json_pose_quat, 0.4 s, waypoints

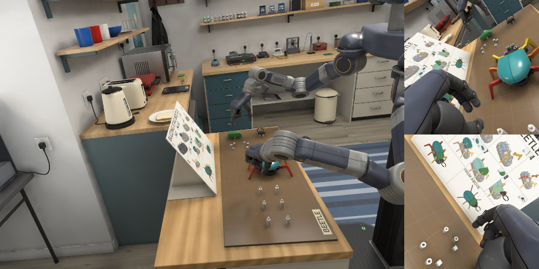R 560 -228 956, 0 0 -100, 91 42 0, 57, tips 15 -3 124, 15 96 125, 6 44 74, -10 40 66, -21 39 60. L 530 177 941, 9 -24 -97, -33 91 -26, 16, tips 15 -31 124, 23 -62 125, 6 -62 125, -10 -40 66, -21 -39 60. Base. Camera 643 1006 1480, 8 -90 -42, -99 -4 -12
{"right": {"position": [0.560, -0.228, 0.956], "rotation": [0.000, -0.539, -0.842, 0.003], "gripper": 0.057, "thumb": [0.015, -0.003, 0.124], "index": [0.015, 0.096, 0.125], "middle": [0.006, 0.044, 0.074], "ring": [-0.010, 0.040, 0.066], "little": [-0.021, 0.039, 0.060]}, "left": {"position": [0.530, 0.177, 0.941], "rotation": [0.024, -0.174, 0.976, -0.129], "gripper": 0.016, "thumb": [0.015, -0.031, 0.124], "index": [0.023, -0.062, 0.125], "middle": [0.006, -0.062, 0.125], "ring": [-0.010, -0.040, 0.066], "little": [-0.021, -0.039, 0.060]}, "base": [0.000, 0.000, 0.000]}

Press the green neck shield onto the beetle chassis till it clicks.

{"right": {"position": [0.591, -0.314, 0.942], "rotation": [0.000, -0.689, -0.724, 0.000], "gripper": 0.058, "index": [0.016, 0.096, 0.125], "little": [-0.021, 0.039, 0.059]}, "left": {"gripper": 0.017, "middle": [0.006, -0.063, 0.126], "ring": [-0.010, -0.041, 0.066]}}
